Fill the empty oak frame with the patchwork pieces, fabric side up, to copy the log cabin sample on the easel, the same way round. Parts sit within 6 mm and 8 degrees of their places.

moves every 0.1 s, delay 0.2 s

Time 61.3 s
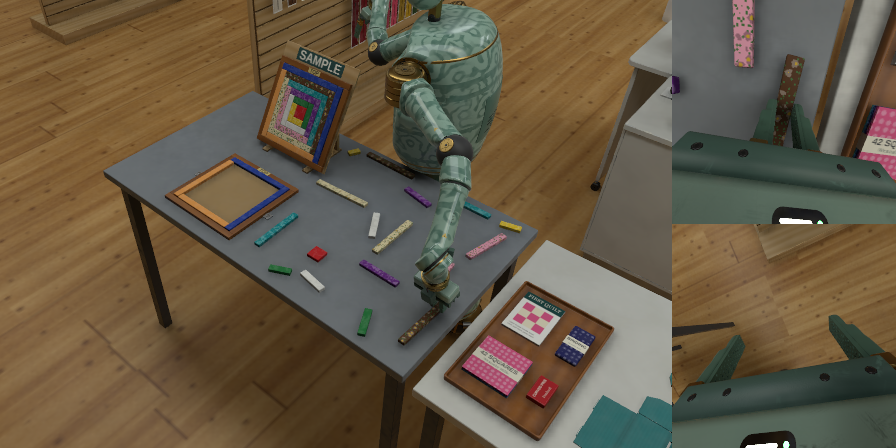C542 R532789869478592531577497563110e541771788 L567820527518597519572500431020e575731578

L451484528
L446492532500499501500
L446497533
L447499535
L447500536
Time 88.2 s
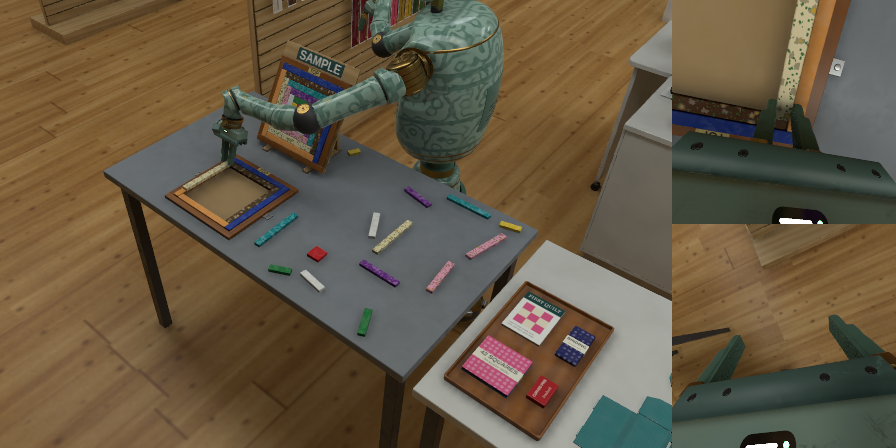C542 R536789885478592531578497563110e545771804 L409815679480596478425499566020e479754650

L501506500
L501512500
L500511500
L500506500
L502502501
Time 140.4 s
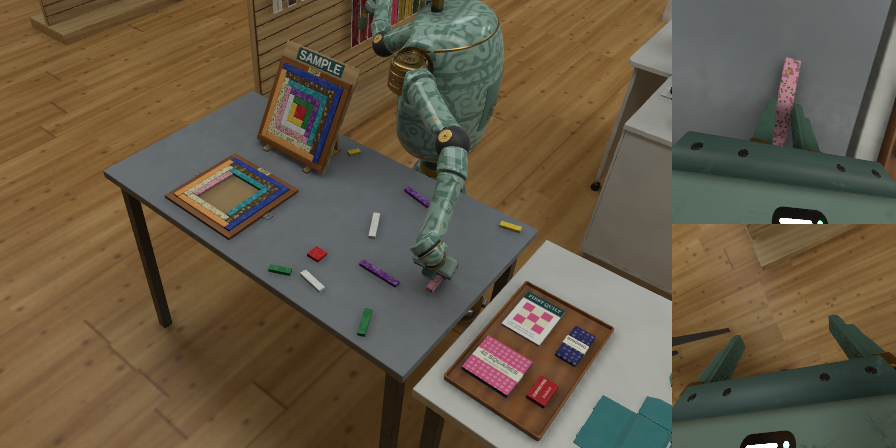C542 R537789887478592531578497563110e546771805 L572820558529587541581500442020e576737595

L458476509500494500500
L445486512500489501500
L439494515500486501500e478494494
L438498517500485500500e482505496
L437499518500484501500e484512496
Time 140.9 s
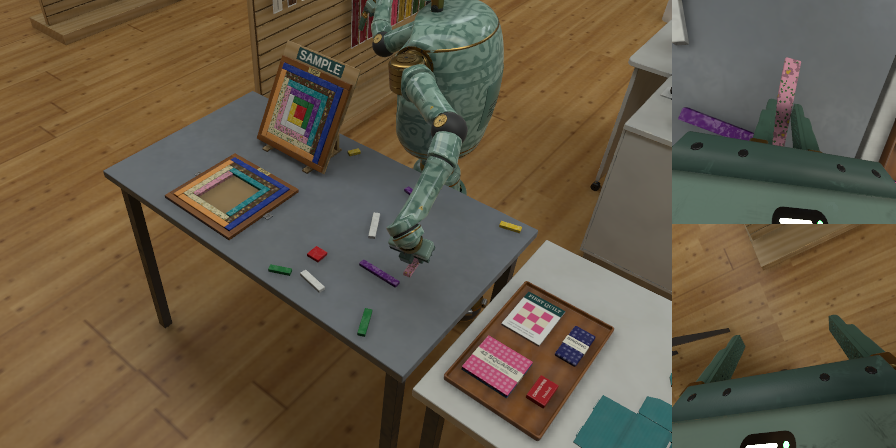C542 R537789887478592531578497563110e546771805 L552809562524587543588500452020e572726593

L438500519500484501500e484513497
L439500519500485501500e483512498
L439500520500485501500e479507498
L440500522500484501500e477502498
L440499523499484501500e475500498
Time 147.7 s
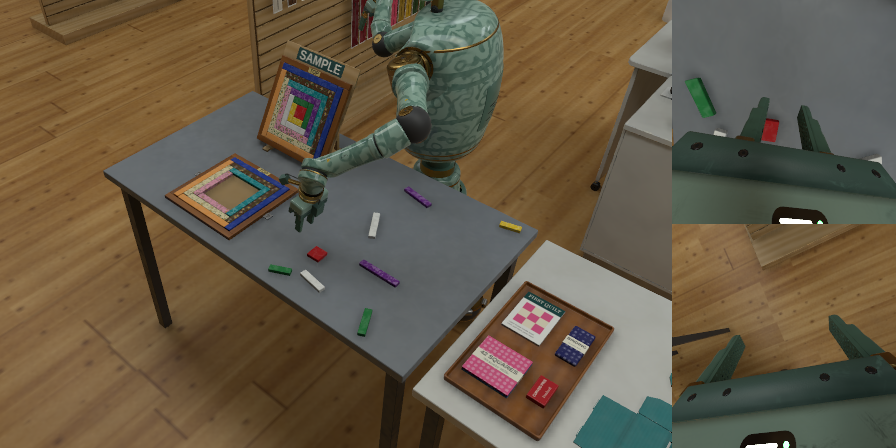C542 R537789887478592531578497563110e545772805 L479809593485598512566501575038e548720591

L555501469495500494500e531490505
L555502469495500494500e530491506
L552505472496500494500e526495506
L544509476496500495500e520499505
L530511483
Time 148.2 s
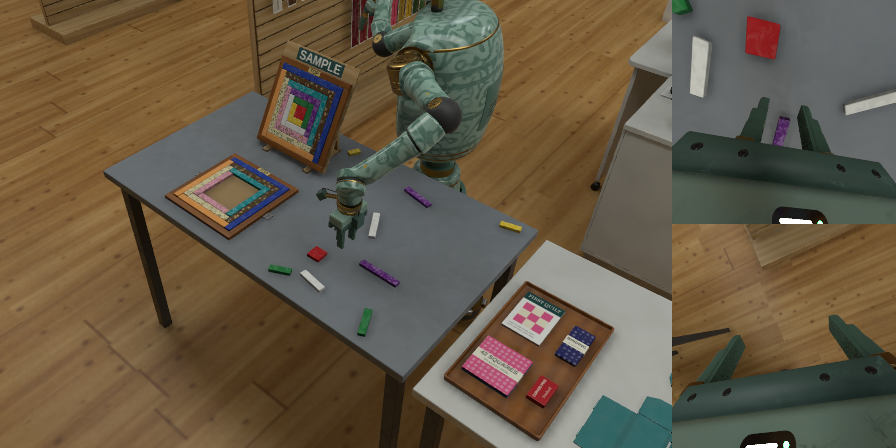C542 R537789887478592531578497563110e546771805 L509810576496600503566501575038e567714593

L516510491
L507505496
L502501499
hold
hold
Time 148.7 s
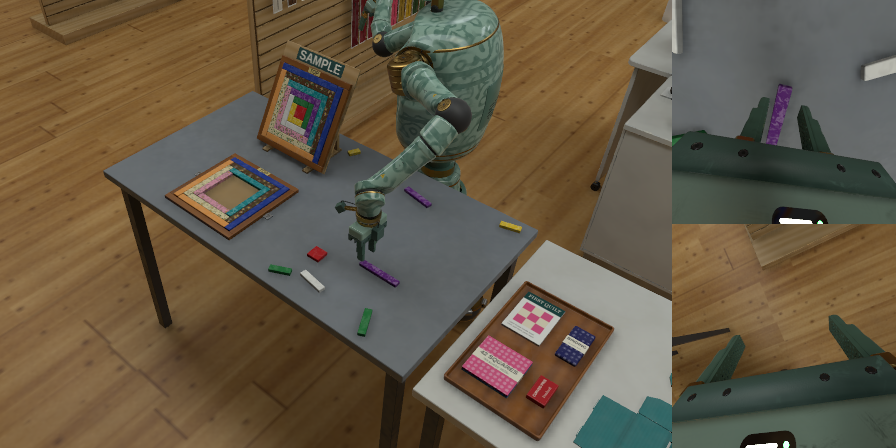C542 R537789887478592531578497563110e546771805 L521814570499600500566500575038e574716595

L500500500
hold
L499500500
L499500500
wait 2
L501505500
L500511500500501500500
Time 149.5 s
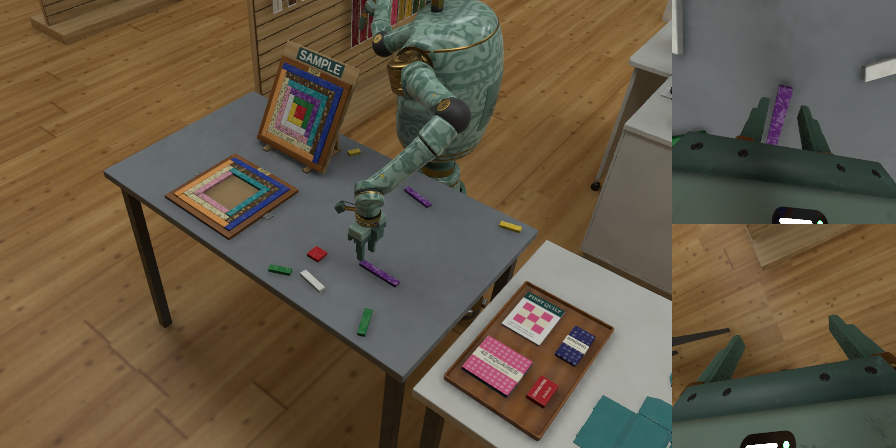C542 R537789887478592531578497563110e546771805 L520815570499600500566500575038e573716594

L500514500
L500515500
L501513500
L500510500e499508499
L500506500
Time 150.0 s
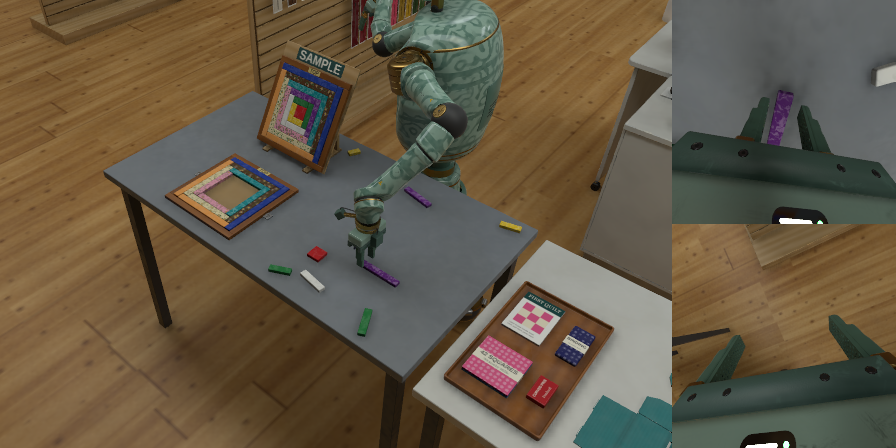C542 R537789887478592531578497563110e546771805 L520821570499600500567500574038e571719593

hold
L501501500
L501500500500500500473
hold
hold
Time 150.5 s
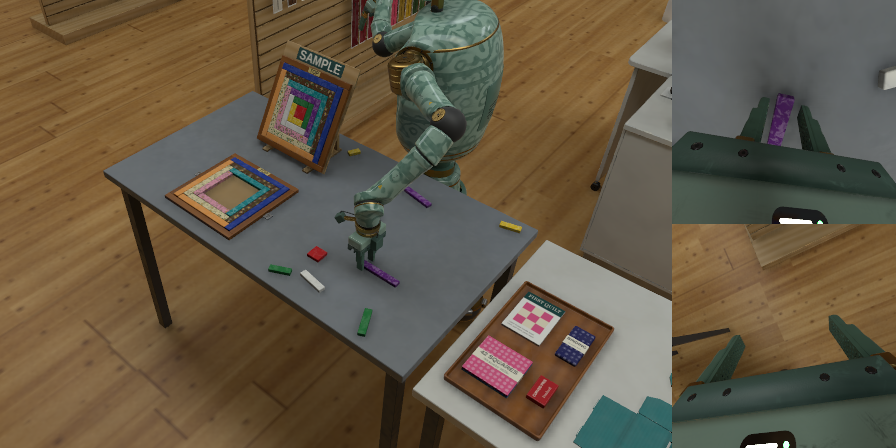C542 R537789887478592531578497563110e546771805 L520824570499600500567500574038e571721593

L500500500
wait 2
L500491500
L498482502
L491475509500502500500
L481472518500506500500e495484501
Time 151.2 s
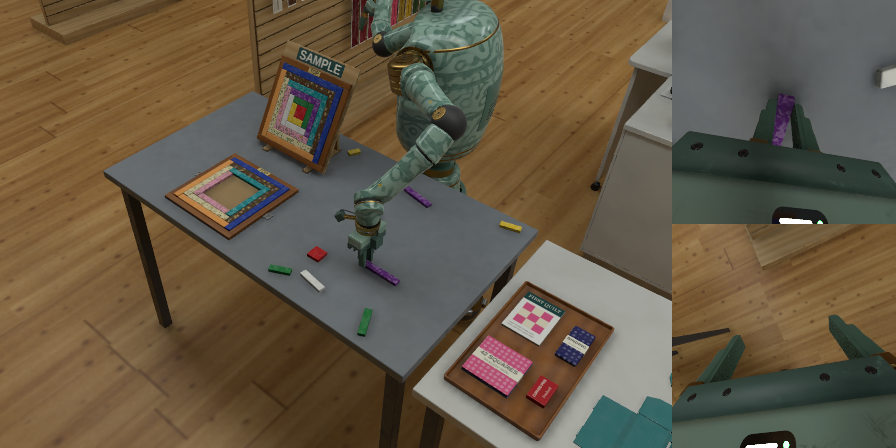C542 R537789887478592531578497563110e546771805 L520821570499600500567501574021e571720593

L469476529500514499500e487489499
L459484538500521499500e476495496
L454492542500524499500e467501494
L453498543500525500500e463506494
L454500543499525500500e459508496
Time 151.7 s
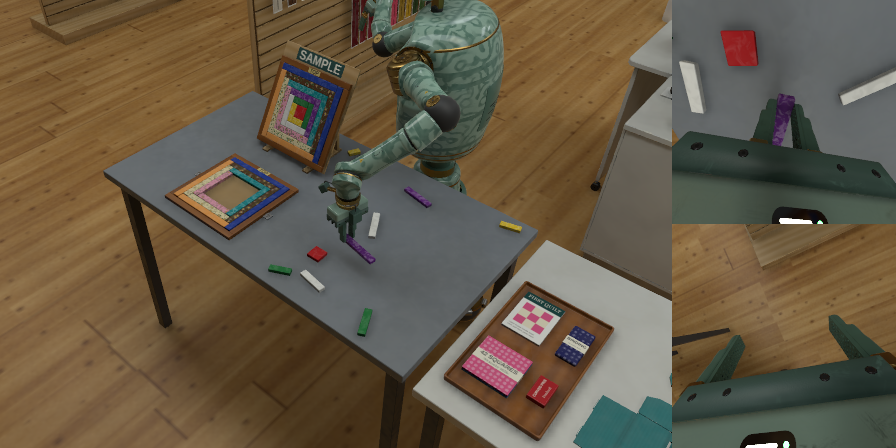C542 R537789887478592531578497563110e546771805 L502809587500600499586500552021e562713592

L454500544499525500500e457512498
L454499544500525500500e457516500
L453499543500525500500e453516504
L453500542499525500500e451516508
L454500543499525501500e451519512
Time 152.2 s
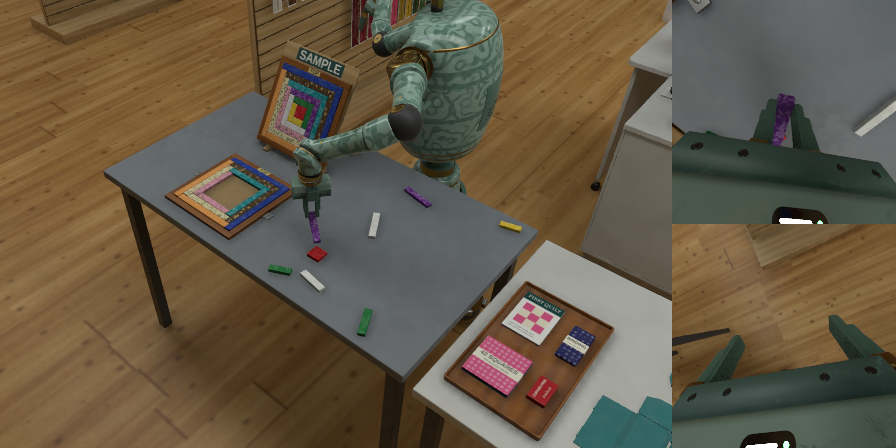C542 R537789887478592531578497563110e546771805 L479809609500600498599500511021e543719591

L454499544499525501500
L454500543499525501500
L454502543499525501500
L454503543500525501500
L457507540500523501500
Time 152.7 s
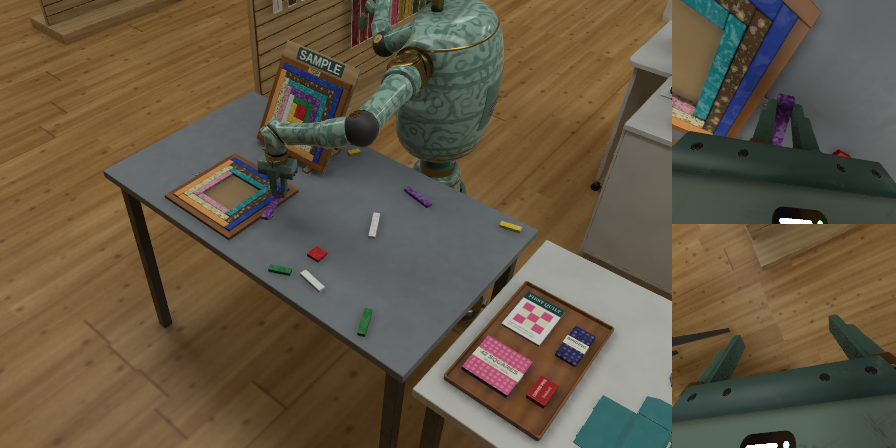C542 R537789887478592531578497563110e546771805 L451809635499600496591500459021e511730602

L463510534499519501500
L474512523499512502500
L486511512500505502500
L495507504
hold
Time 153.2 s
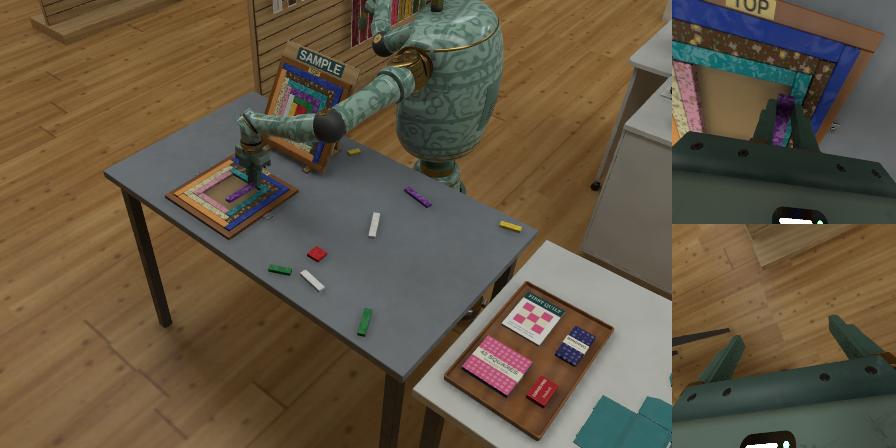C542 R537789887478592531578497563110e546771805 L434815651496600497575500434021e494738616

hold
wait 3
L501499499
hold
L501499500
hold
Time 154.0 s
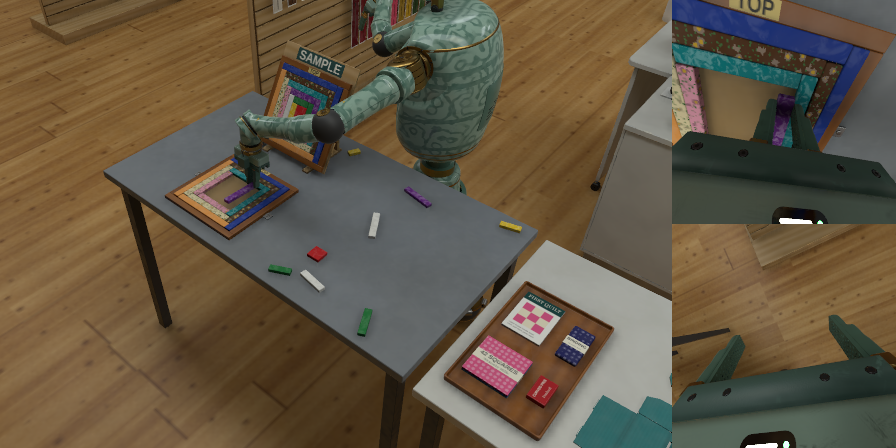C542 R537789887478592531578497563110e546771805 L433815651496600497575501434021e494738616

hold
L500506500
L500512500
L501510500
L501505500
L502502500
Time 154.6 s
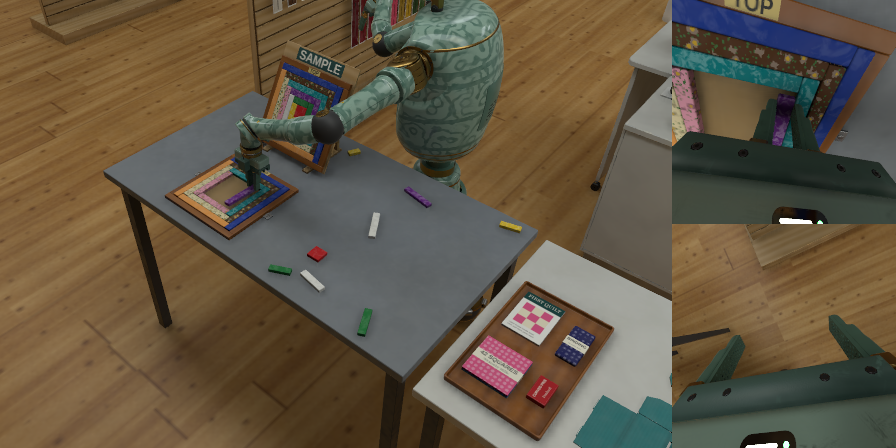C542 R537789887478592531578497563110e546771805 L433819651496600497575501434021e494739617

L502501501
L501501501502500498500
L501502500503500497500
L503502498503500498500
L504501496502499499500
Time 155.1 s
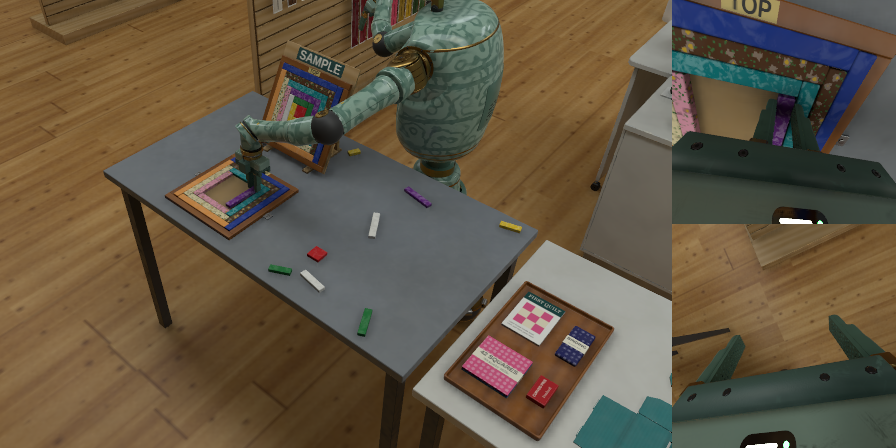C542 R537789887478592531578497563110e546771805 L434820651498600499575501434021e494739617

L502500497
L500500499500500499510
L499500500500500499509
hold
hold
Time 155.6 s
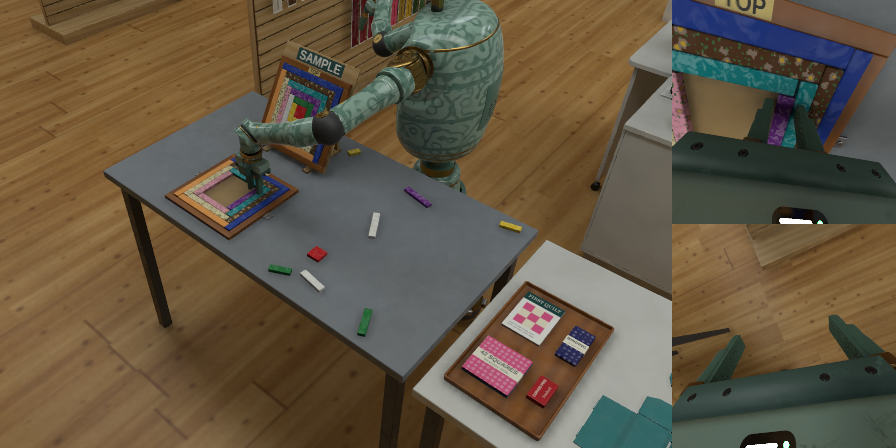C542 R537789887478592531578497563110e546771805 L435821650500600501576501434030e494740617

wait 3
L501492500
L502482500500502500500
L509467499500510500500
L518457498500520500500
L531456497500526500500
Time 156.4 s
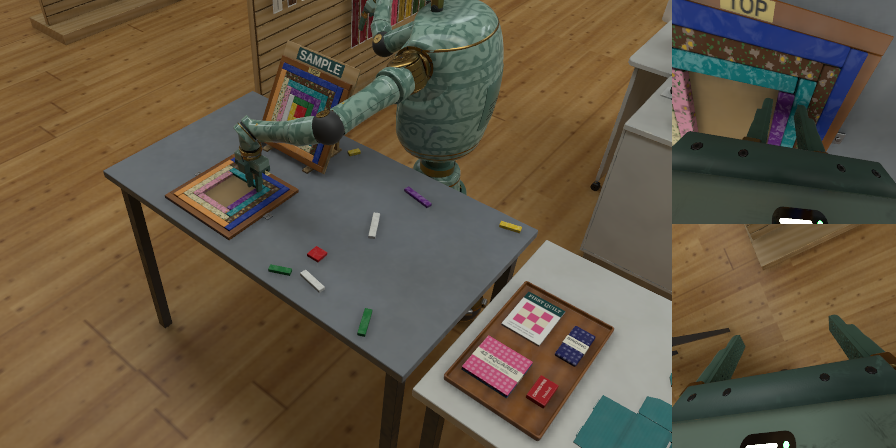C542 R537789887478592531578497563110e546771805 L435817650500600501575501434030e495738616

L543461495500529500500
L549472494500529500500
L548482495499526499500
L537491496499517499500
L524497497500509499500
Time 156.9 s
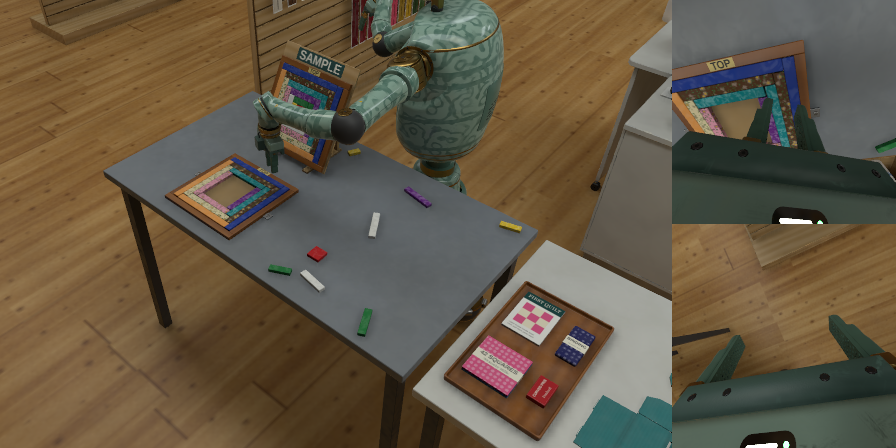C542 R537789887478592531578497563110e546771805 L453796648498600501537501407030e509729603

L512500499
L504500500
hold
hold
B498499500
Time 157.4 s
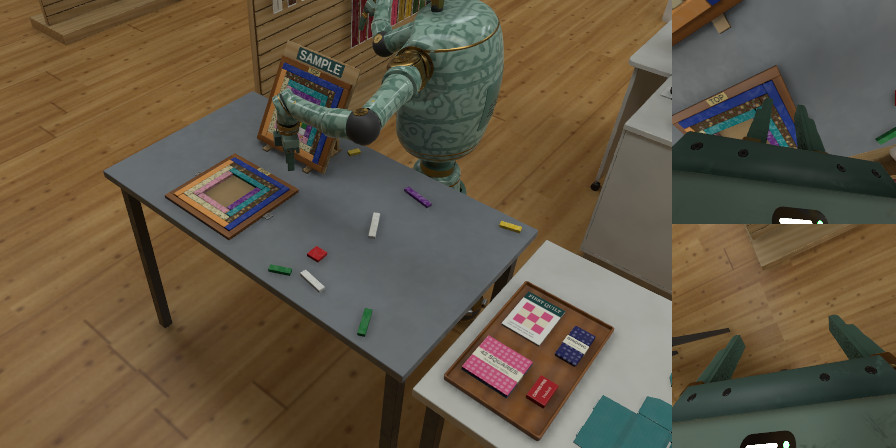C542 R537789887478592531578497563110e546771805 L464794647499600500520500402030e517726598

B493494502
B486488506
B479482509
B472477512
B467472514
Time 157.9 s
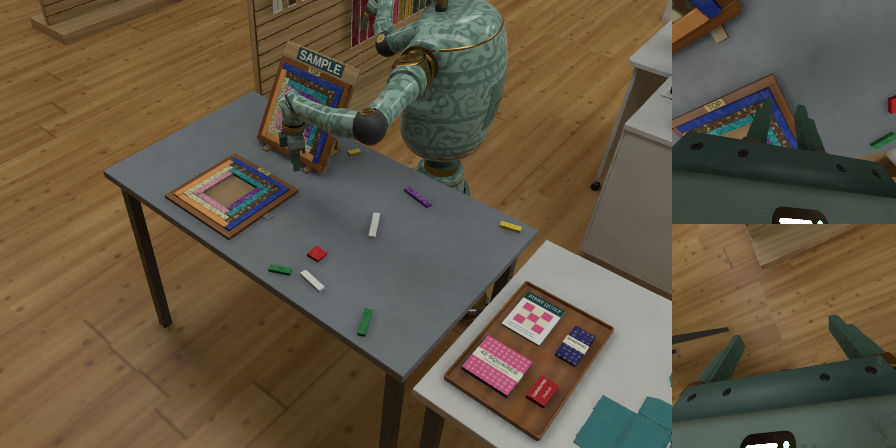C542 R541789888478592531577497564110e552771806 L473794647499600500522500402030e526726599

B464468516
B462466517
B460466517
B461467516
B463468516
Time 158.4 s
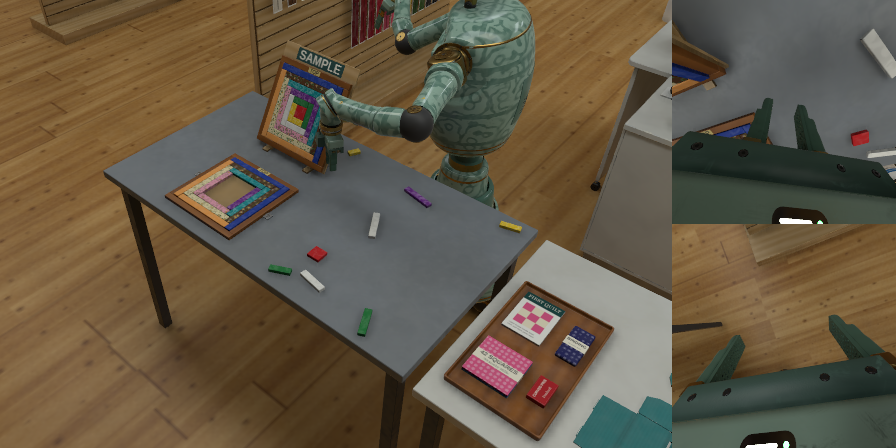C542 R555789891476592530573497568110e567771810 L499794647499600500527500404030e552726602

B467471514
B472476512
B478482509
B485487506
B493493503
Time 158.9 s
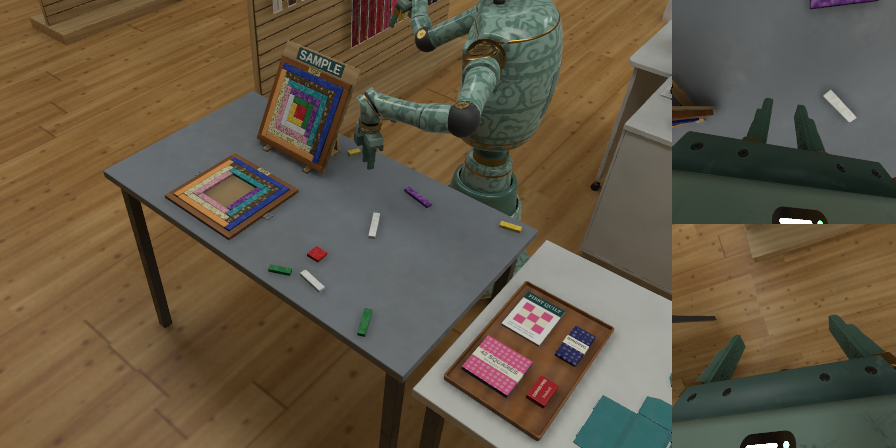C542 R569789895474592528569497572110e586771815 L526794649499600500532500405030e582726606

hold
hold
L500500499
hold
hold
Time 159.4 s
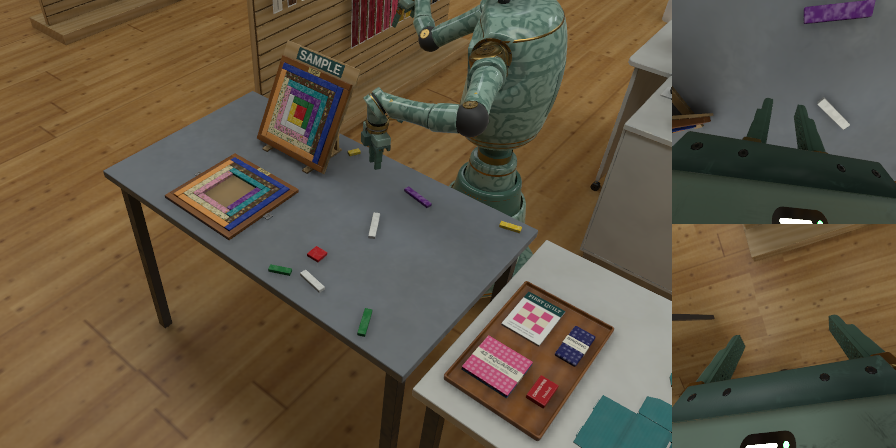C542 R571789896474592528569497572110e590771816 L530794649499600500533500406030e589726608

hold
hold
hold
hold
L507500499500502499500
L515500498501506498500
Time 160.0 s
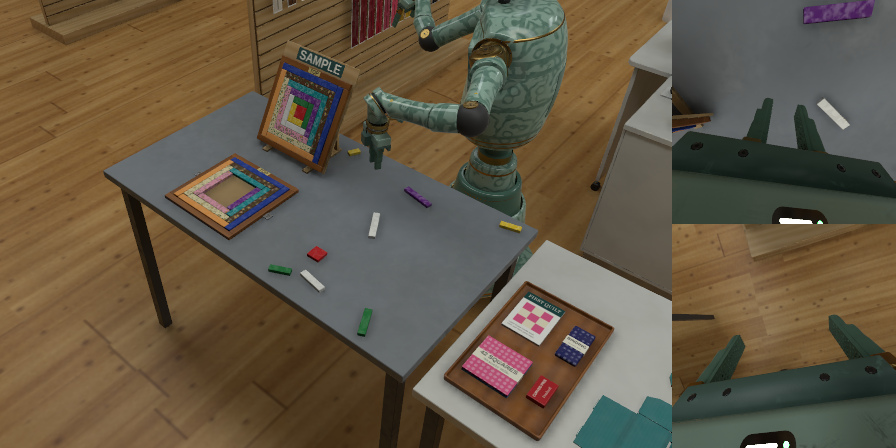C542 R571789896474592528569497572110e590771816 L530794649499600500533500406030e589726608

L523501498502514494500
L528502497502523490509
L532505497501529488500
L535507496500532486500
L536510496498533486500
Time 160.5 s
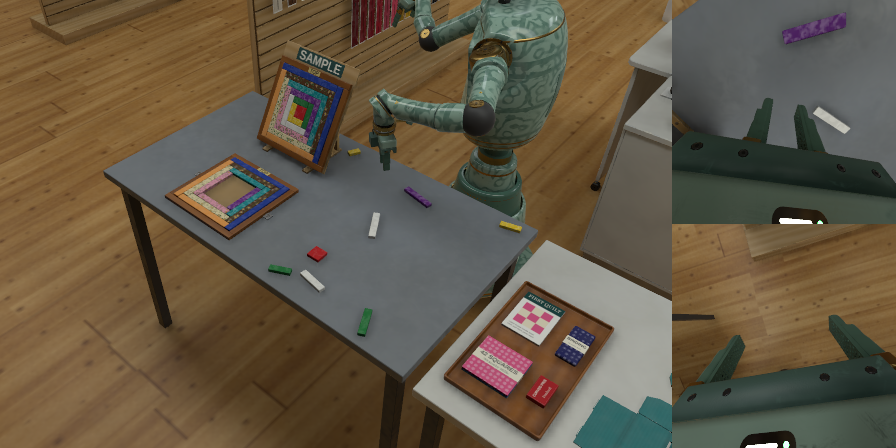C542 R571789896474592528569497572110e590771816 L539795648508600501512500401034e593725606

L534513497496533486500
L532517497494533486500
L529520497493533487500
L523523498492531489500
L517523499492527492500
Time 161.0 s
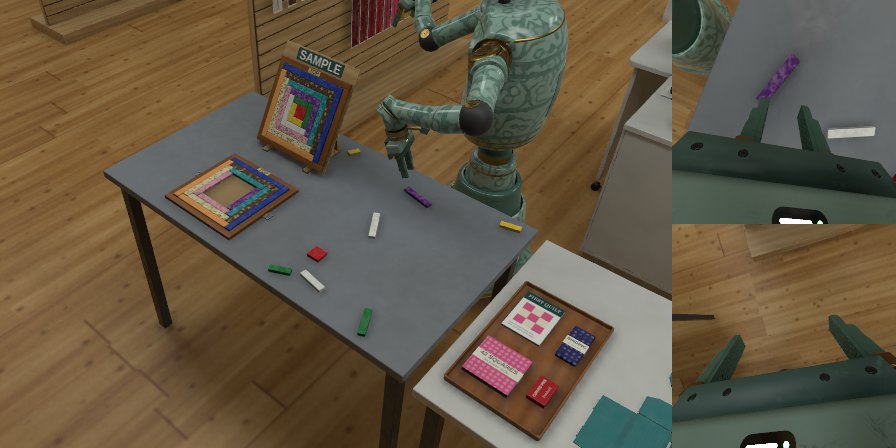C542 R571789896474592528569497572110e590771816 L558802646529594484452500412039e590726607

L510519499495518495500
L505514499497509497500
L502507500499503499500
hold
L500500500
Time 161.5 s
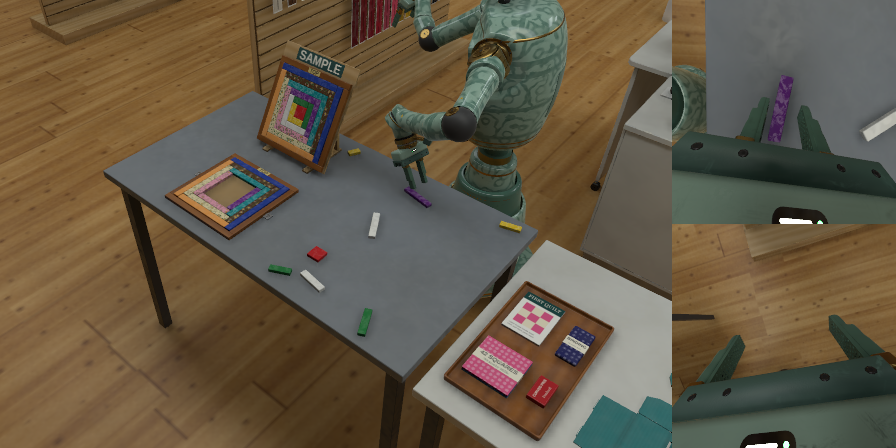C542 R571789896474592528569497572110e590771816 L566813645530587461421500439039e581733611

hold
hold
L500505500
L500510501
L500514501
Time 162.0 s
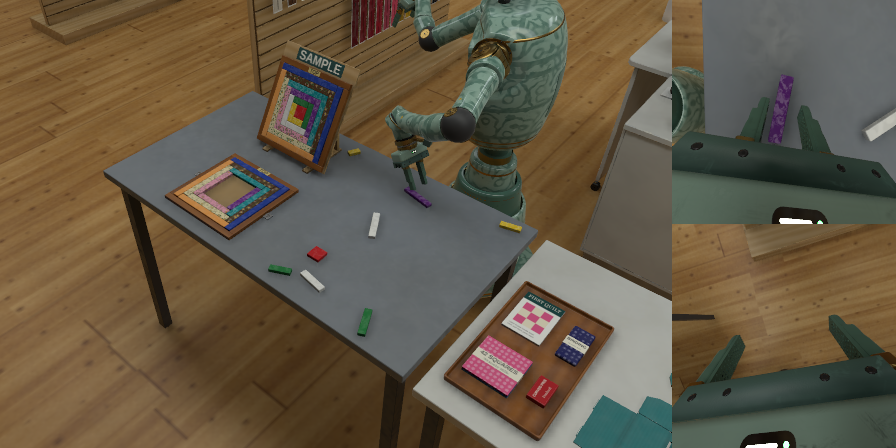C542 R571789896474592528569497572110e590771816 L566813645530587461420500440039e581733611

L500516500
L500513500
L500510500
L500506500
L500502500
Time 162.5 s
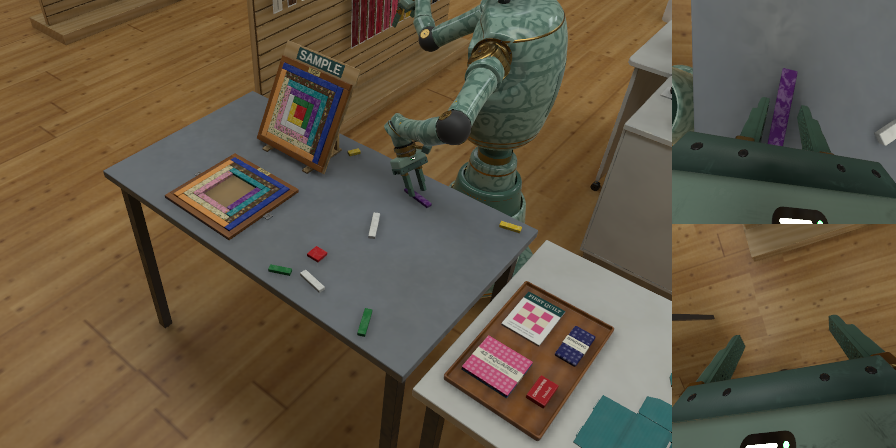C542 R571789896474592528569497572110e590771816 L565821646530587461420500439039e579736612

hold
L501500500500500501473
hold
hold
hold
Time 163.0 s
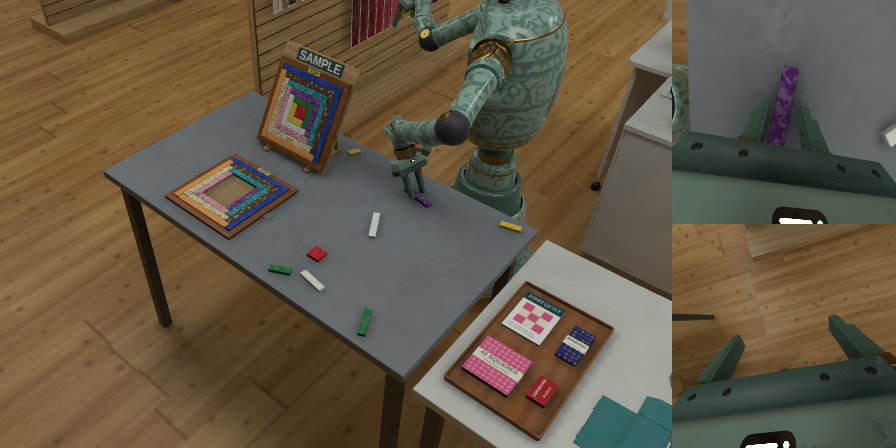C542 R571789896474592528569497572110e590771816 L565822646530587461420500440021e578737612

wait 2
L500492500
L498482501500501500500
L492474504503509501500
L484469507506517503500
L473472511509526505500
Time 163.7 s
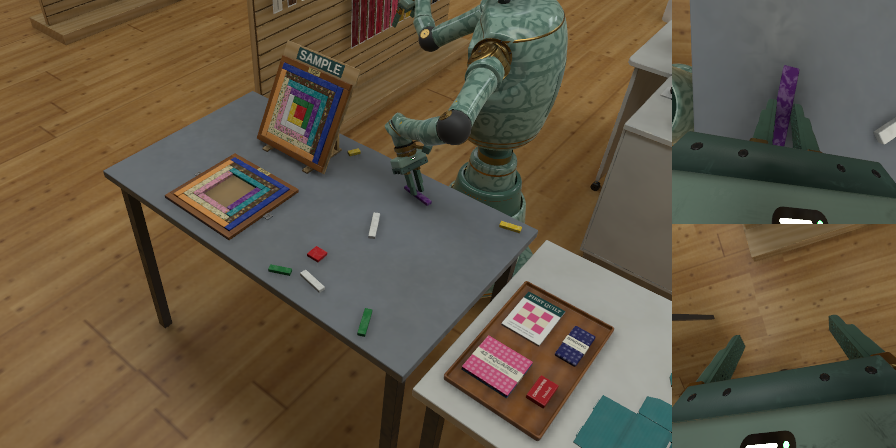C542 R571789896474592528569497572110e590771816 L564817646528588461419500442020e580734611

L465479514512533505500
L460485516514536503500
L459488517515536502500
L458492518516536500500
L458495518515536498500
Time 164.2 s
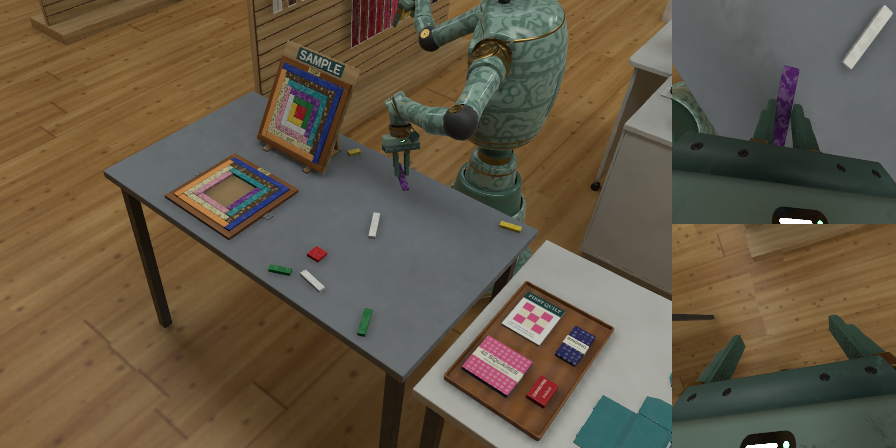C542 R571789896474592528569497572110e590771816 L547805653503596472400501494020e583730610

L460497517514534497500
L464498515513530497500
L473499511509521497500e485502507
L482500508504512498500e487502507
L490499504
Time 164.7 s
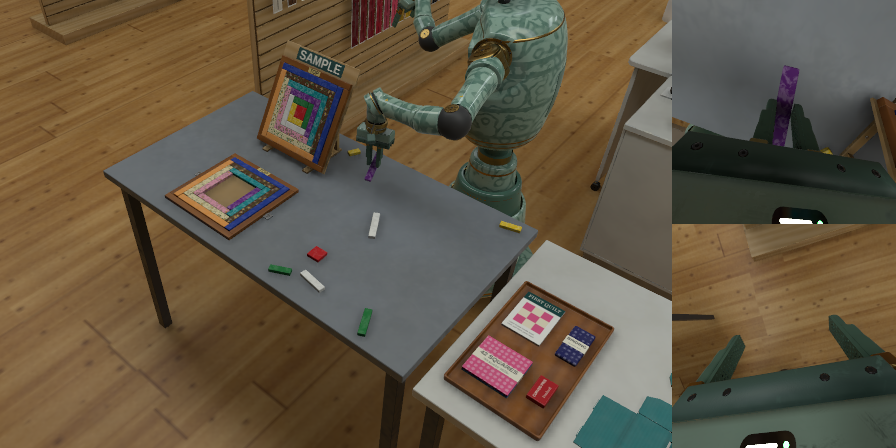C542 R571789896474592528569497572110e590771816 L528803661498600496413500550020e578732612

hold
L500499500
hold
hold
B502502500
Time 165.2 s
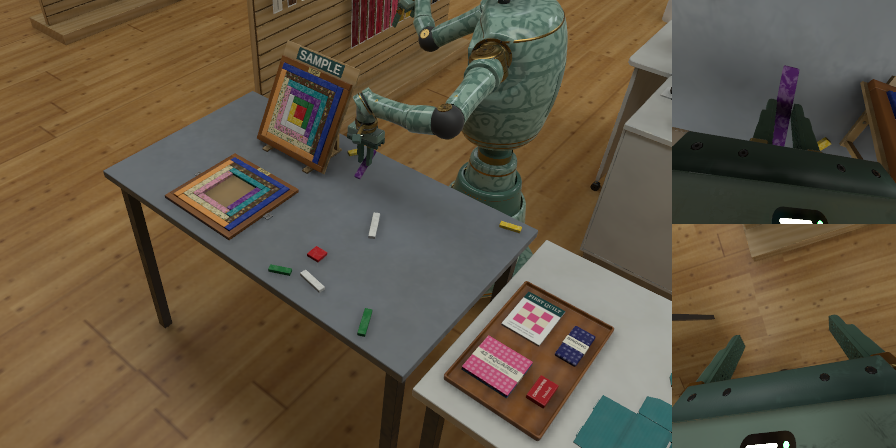C542 R571789896474592528569497572110e590771816 L523803663500600500419500559020e574733614

B505506500
B509510500
L499501499501500500500 B512514500
B515518500
B519521500
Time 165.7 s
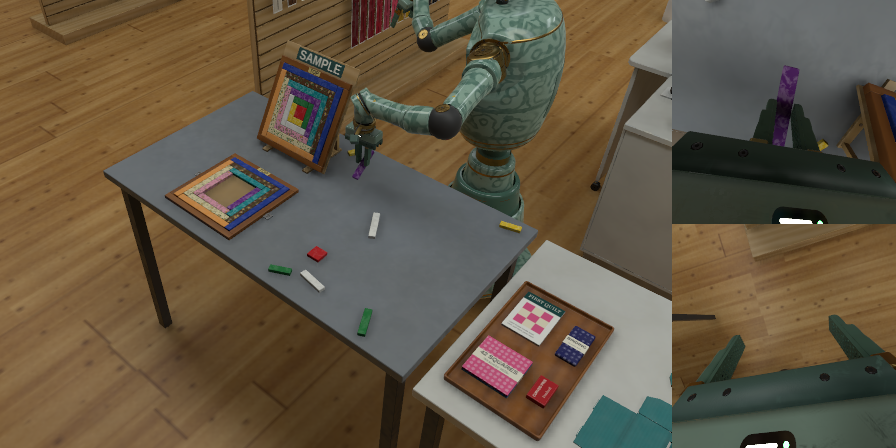C542 R567789894474592528569497572110e585771813 L519803661499600500419500559020e570733611

B521524500
B523527501
B525529501
B527531500
B528532500
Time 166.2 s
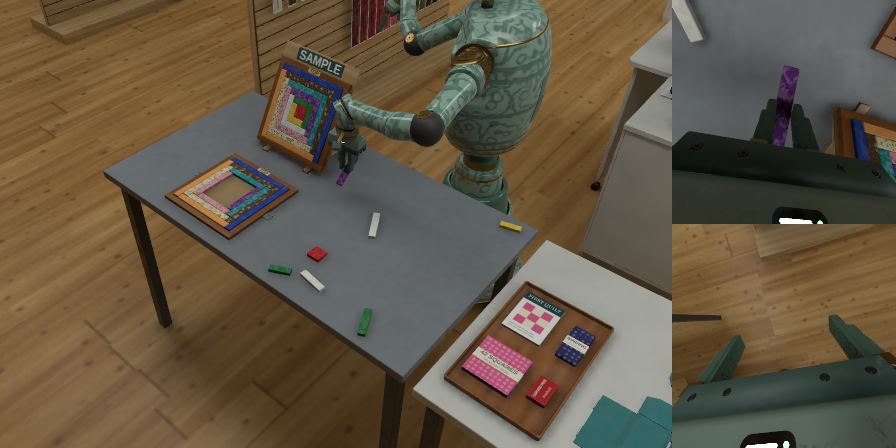C542 R554789886474592528569497572110e573771806 L506803654499600500419499558020e558733604

B528532500
B528531500
B527530500
B525530501
B524528501
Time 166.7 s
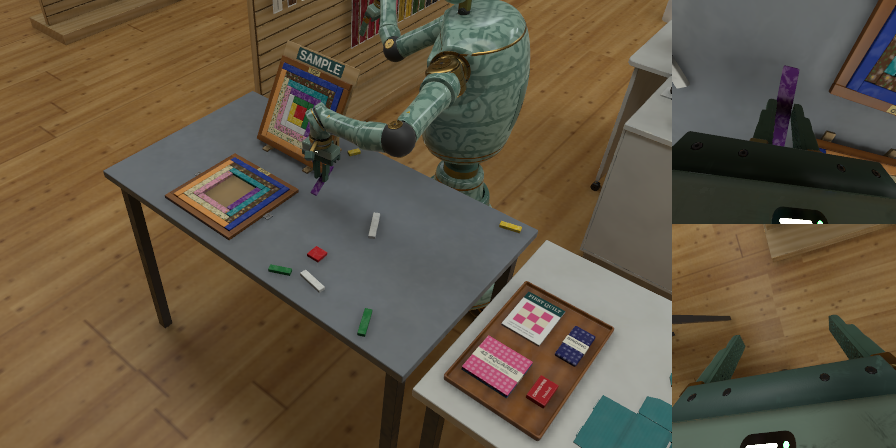C542 R534789874474592528569497572110e553771795 L486803642499600501419499558020e538733593

B522525500
L501499501 B520522500
B517519500
B513516500
B510512500
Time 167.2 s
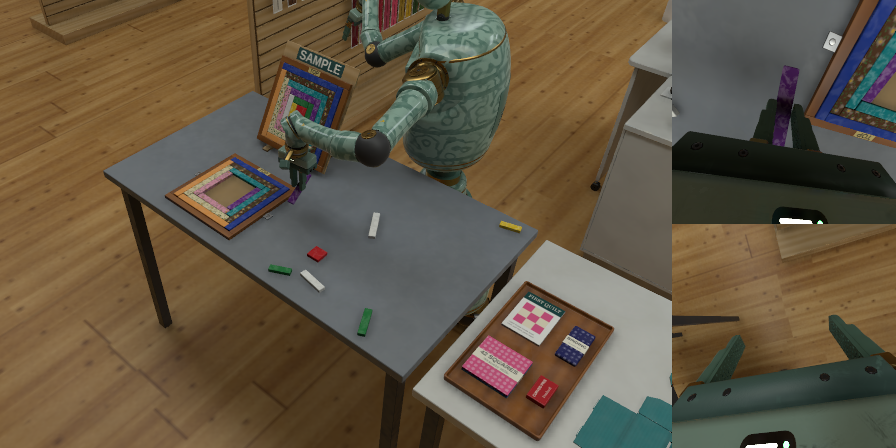C542 R517789864474592528569497573110e537771785 L470803632500600501419499558020e522733583

B506507500
B503503500
hold
hold
hold
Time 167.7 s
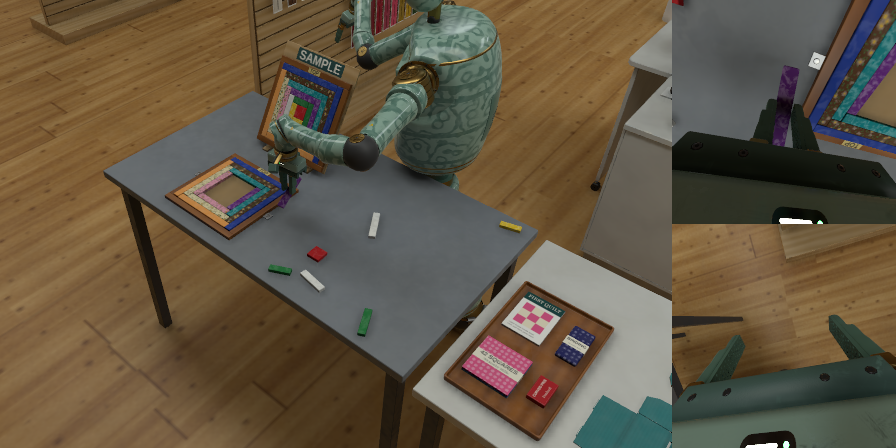C542 R511789861474592528569497573110e530771781 L464803628499600501419499558020e515733579

L495500505500502500500
L488499510499506501500
L481499515497515503500
L476500519495525505500
L473501523494532508500
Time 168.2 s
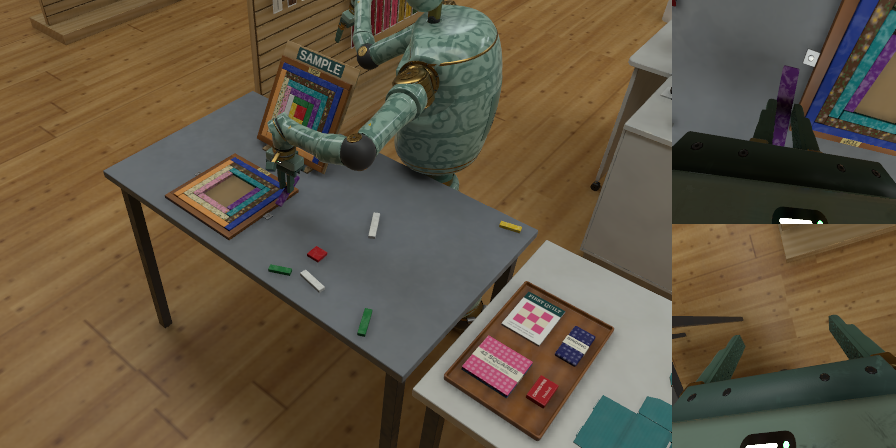C542 R511789861474592528569497573110e530771781 L461803630499600500421499562020e513734581

L471501524495535509500
L470502525496537510500
L471503524497537511500
L471504524499536511500
L470505525500536511500
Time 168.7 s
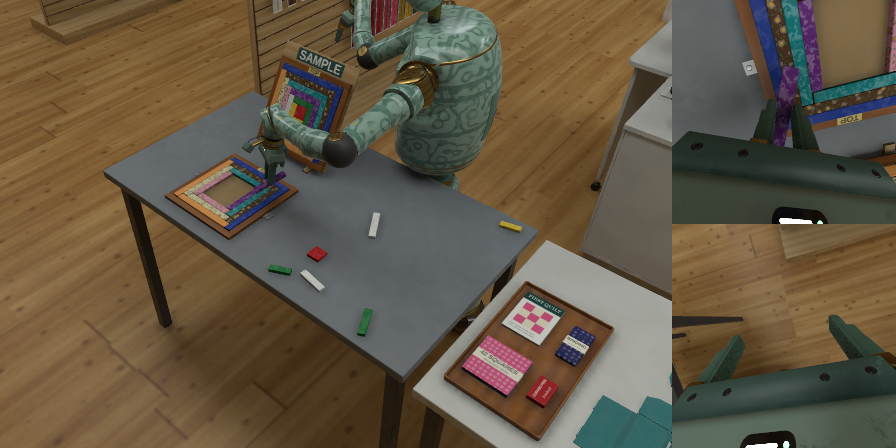C542 R511789861474592528569497573110e530771781 L446804643484599496469499595020e501739590

L471507524502537512500e494506508
L472508523504537511500e496507506
L474510521505534510500
L478512518505530509500
L485512512503521507500
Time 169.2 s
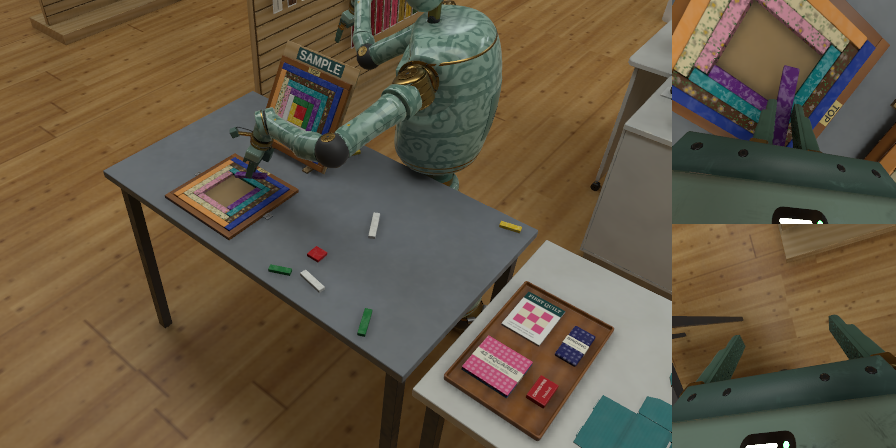C542 R511789861474592528569497573110e530771781 L430807656467593514538499593020e497744596

L492511506502511504500
L497507502
hold
hold
hold
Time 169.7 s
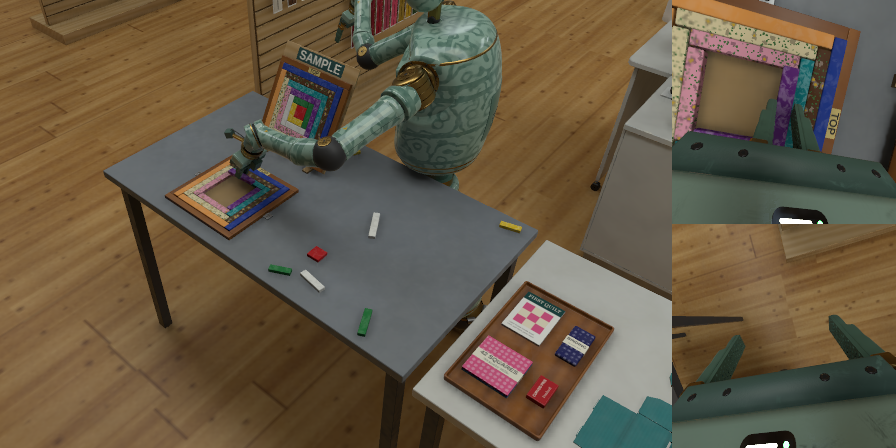C542 R511789861474592528569497573110e530772781 L423813662466589530566500575020e495749600

L500506500
L500511500
L500510500
L501506500
L500502500
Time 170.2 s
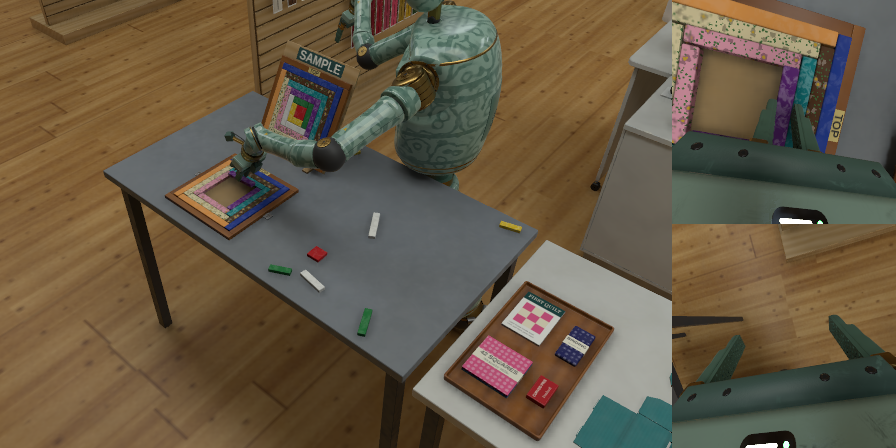C542 R511789861474592528569497573110e530772781 L423816662466589530566500576020e495750600

L499500501
L499502501502501501500
L501503500503501503500
L503503501503500503500
L504502502502500502500
